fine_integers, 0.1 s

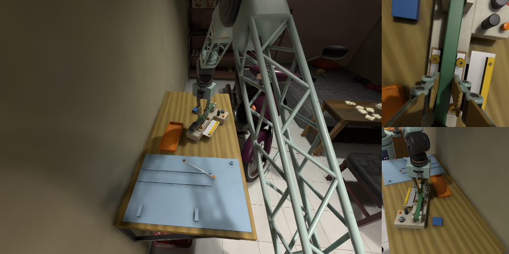R 889 209 111, 0 0 -100, -42 -91 0, 25. Camera 63 217 760, 73 6 -68, 9 -100 0
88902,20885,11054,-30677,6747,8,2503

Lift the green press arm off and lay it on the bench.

88901,20886,11355,-30669,6747,-7,0
